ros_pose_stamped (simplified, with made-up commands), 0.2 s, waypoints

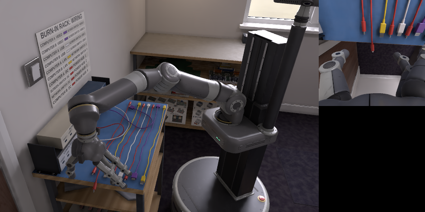R 767 175 53, 2 3 -100, -85 53 0, 130, tips 0 -79 177, 30 125 157, 0 75 178, -30 125 157. Base. Camera 811 856 756, -34 -78 -52, -92 38 3
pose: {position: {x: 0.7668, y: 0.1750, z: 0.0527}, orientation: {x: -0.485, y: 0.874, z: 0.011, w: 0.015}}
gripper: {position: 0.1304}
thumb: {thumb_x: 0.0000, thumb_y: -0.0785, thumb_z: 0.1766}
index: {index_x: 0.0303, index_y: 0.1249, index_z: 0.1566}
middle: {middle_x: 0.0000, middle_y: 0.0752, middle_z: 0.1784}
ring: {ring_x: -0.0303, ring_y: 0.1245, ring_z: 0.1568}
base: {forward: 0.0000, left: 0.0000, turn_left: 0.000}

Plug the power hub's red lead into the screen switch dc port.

pose: {position: {x: 0.7658, y: 0.1740, z: 0.0517}, orientation: {x: -0.487, y: 0.872, z: 0.028, w: 0.034}}
gripper: {position: 0.1145}
thumb: {thumb_x: 0.0000, thumb_y: -0.0721, thumb_z: 0.1761}
index: {index_x: 0.0303, index_y: 0.1243, index_z: 0.1565}
middle: {middle_x: 0.0000, middle_y: 0.0640, middle_z: 0.1779}
ring: {ring_x: -0.0303, ring_y: 0.1241, ring_z: 0.1575}
